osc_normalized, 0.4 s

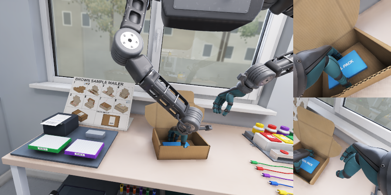R 27 -176 1023, -20 21 -96, 94 31 -13, 40, tips 15 19 125, 21 74 126, 4 75 126, -13 75 122. L -35 12 838, -1 0 -100, -97 -23 1, 96, tips 15 9 124, 21 -100 126, 4 -105 125, -13 -102 122. Base. Camera -611 145 1230, 96 7 -27, 10 -99 9

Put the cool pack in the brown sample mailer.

[0.000, 0.000, 0.000, 0.000, 0.000, 0.000, 0.16, 0.000, 0.000, 0.000, 0.000, 0.000, 0.000, 0.000, 0.000, 0.000, 0.000, 0.000, 0.000, 0.000, 0.001, 0.093, 0.000, 0.000, 0.000, -1.00, 0.000, 0.000, 0.000, 0.000, 0.000, 0.000, 0.000, 0.024, 0.008, 0.000, 0.000, 0.000, 0.000, 0.000, 0.000]
